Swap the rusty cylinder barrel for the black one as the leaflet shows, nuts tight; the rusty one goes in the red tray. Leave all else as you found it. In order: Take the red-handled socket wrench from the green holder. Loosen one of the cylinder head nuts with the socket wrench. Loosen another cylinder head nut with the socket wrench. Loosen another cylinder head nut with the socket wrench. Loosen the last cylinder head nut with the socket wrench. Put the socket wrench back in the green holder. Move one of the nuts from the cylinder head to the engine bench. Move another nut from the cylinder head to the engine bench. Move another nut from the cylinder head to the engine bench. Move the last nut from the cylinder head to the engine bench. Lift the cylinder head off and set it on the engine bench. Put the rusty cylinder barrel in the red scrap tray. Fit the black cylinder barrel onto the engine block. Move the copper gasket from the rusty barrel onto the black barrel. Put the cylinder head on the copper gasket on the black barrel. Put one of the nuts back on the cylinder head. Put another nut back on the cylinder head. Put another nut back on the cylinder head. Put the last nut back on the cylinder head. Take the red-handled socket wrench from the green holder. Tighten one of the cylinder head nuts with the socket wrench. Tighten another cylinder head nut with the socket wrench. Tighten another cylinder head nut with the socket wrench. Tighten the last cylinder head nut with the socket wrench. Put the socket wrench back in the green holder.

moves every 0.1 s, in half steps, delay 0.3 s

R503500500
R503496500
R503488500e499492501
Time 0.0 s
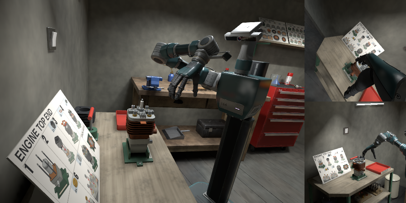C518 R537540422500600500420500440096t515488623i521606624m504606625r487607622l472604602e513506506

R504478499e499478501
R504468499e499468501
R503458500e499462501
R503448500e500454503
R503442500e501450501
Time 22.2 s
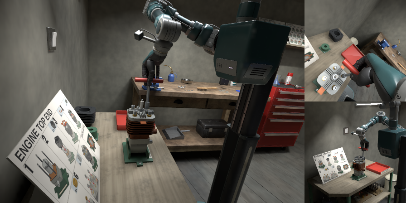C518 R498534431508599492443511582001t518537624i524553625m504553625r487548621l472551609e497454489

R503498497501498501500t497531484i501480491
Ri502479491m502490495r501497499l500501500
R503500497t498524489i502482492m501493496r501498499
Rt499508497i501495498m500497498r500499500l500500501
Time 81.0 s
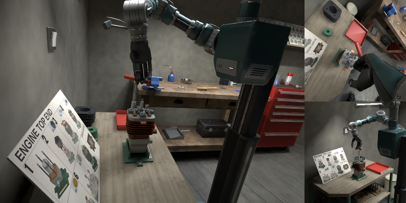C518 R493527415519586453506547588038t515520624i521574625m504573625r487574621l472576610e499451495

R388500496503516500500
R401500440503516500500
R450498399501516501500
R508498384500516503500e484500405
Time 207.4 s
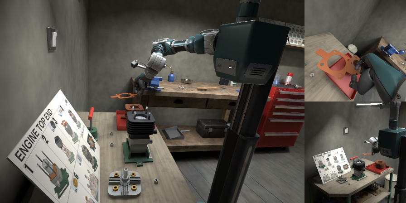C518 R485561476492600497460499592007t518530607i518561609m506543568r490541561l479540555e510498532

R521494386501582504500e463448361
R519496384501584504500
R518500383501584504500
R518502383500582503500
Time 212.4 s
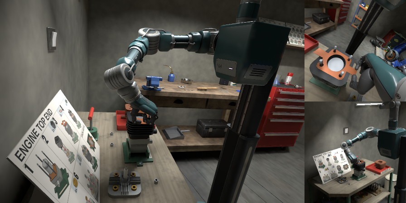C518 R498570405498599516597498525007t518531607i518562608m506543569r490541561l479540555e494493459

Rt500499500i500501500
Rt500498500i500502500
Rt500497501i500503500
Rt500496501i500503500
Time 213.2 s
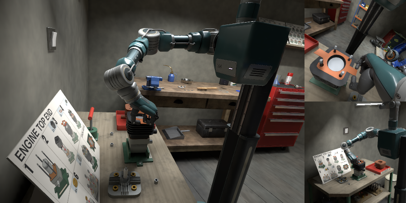C518 R498570405498599516597498525015t517525608i518567608m506543569r490541561l479540555e494493459

Rm500500502
Rr500500502
Rr500500502l500499501
hold
Rr500499501
R501494499
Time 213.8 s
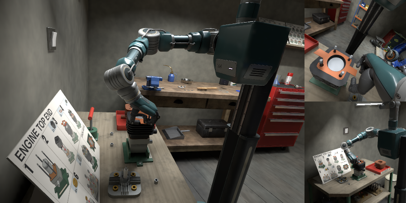C518 R498570405498599516597498525020t517522607i517572607m506543574r490541566l478539559e494493459

R501486499
R504472499
R504456499
R503454500
R503464500
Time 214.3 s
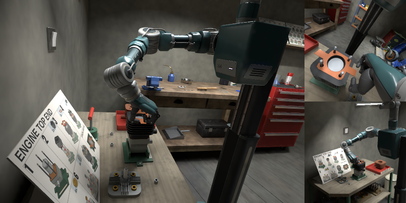C518 R497568405498599516597498525020t517522607i517572607m506543574r490540566l478539559e493492459

R503480500
R501490499
hold
hold
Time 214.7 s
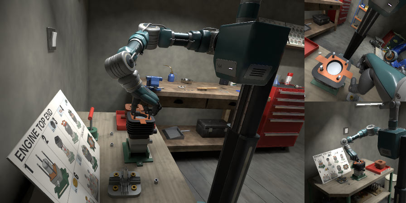C518 R498560405498599516597498525020t517522607i517572607m506543574r490540566l478539559e493487461

hold
Rt500500501i500501502m500500501
Rt501495508i500508511m499501512
Rt502483516i502521517m499510532
Rt500473515i503529513m499539546
Rt500472508i505523505m501559537
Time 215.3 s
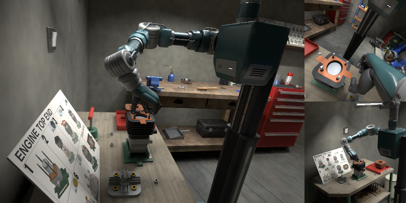C518 R498559405498599516597498525021t517522607i517573609m506543575r490540566l478539559e493487461

Rt498483501i503509500m501552517
Rt498493499i504503499m501525501
Rt498497499m500509499
hold
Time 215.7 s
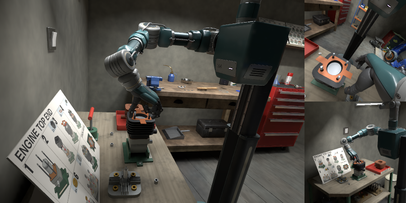C518 R498560405498599516597498525089t517493624i520604625m506589626r490540566l478539559e493487461

Rt499503501i501498501m500497501
R502498496500492500500t500512501i500489501m500490500
R500496492499480499500t500515501i500485501m500487500
R500492483497456497500t500506501i500496501m501500500
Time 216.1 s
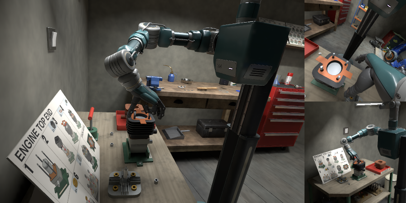C518 R498560405498599516597498525096t515488623i523605624m506606625r490540566l478539559e493487461

R501490475499434496500t500507500i500497500m500497500r500500499
R502488468500420494500t500502500i500497500m500496500r499500500
R499486467502414493500t500504500i500499500m500497500
R498486469502412493500t500511500i500495500m500494500r500501498l501500498
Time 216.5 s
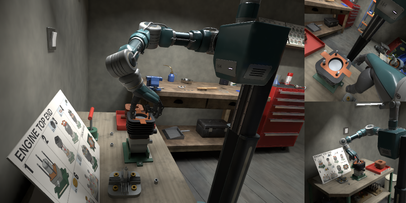C518 R497559403496599514589497545080t515500625i524595626m506597625r490540566l478539559e494487457

R498490469502412493500t500499500i500501500m500499500r500501500l501500500
R498496469503412494500t500504500i500497500m500496500
R499504470504410496500t500494499i500501499m500501500r500500501
R499514470504410496500m500501500l500500501
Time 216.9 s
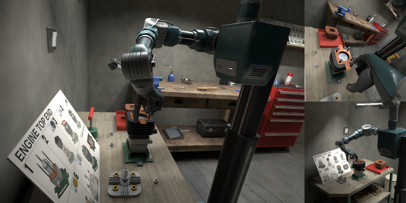C518 R497556396493599511546493588066t515509625i523590626m506591625r490540565l479539558e499485443

R498526469506410494500i500501500m500501500
R498540469507412496500
R501554469506412497500
R501566469507412499500
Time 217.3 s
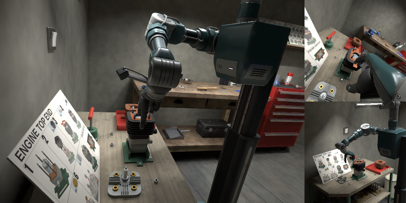C518 R496559389490599508476490596072t515504624i523590625m506591625r490540566l479539559e504481434

R501574469506410500500
R501578469506410500500
R502580470506412500500
R502576473504418502500e467616567
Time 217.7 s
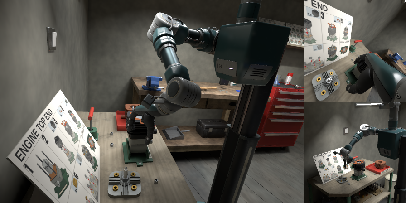C518 R495570382487599507428486568072t515503624i523591626m506591625r490540566l479539560e507482431

R502570476503424503500e460714638
R495558489501442504500e495740654
R493538498500462506500e518648597
R499518499498480504500e510556543
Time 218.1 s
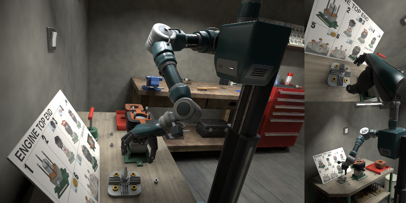C518 R495585375484599502402484513072t515503624i523591626m506591625r490540566l479539560e505491433

R502508496
hold
hold
hold
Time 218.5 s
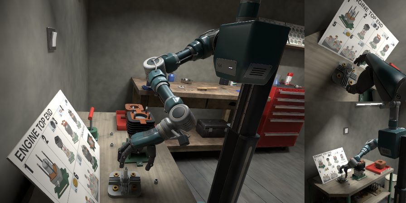C518 R494592374482598499402482488072t515503624i523591626m506591625r490540566l479539560e505523453

hold
hold
R501498501
hold
hold
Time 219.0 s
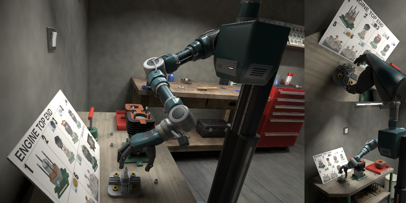C518 R494593374482598498402482488072t515503624i523591626m506591625r490540566l479539560e505523454

hold
R499510501500498500500
R496522501500496500500
R494528503500496500500
R496528501500496500500
R499532501
R500536500e509508492
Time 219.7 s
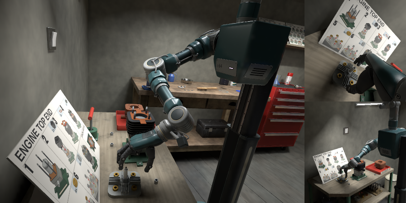C518 R493595374482598498403482487072t515503624i523591626m506591625r490540566l479539560e505524454

R501534499e509504489
R501528499e507504490
R503516500e503504494
Re500500497
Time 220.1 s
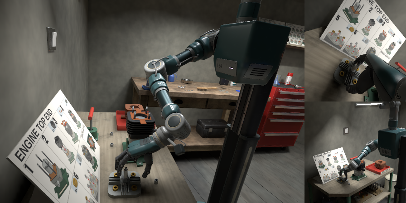C518 R492602375482598498403482486072t515503624i523591626m506591625r490540566l479539560e507526453

hold
hold
Rt500505501i500498500m500497501
Rt500507501i500496500m500495501
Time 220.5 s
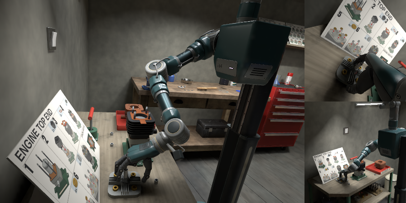C518 R492605374482598497403482485072t515503624i523591626m506591625r490540566l479539560e507526452

Rt500506500i500496500m500495500
Ri500496500m500495500
Rt500498500i500496500
Ri500496500m500495500
